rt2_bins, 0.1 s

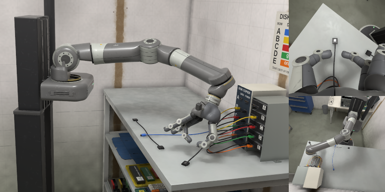R 629 -336 74, -37 -28 -89, -74 66 10, 26, tips 0 -26 158, 30 123 159, 0 23 160, -30 124 157. Base. Camera 432 -1663 613, 0 97 -26, 100 2 5

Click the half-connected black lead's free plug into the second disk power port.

0 125 126 120 119 138 134 211 128 128 128 128 128 128 128 128 128 128 128 128 128 128 128
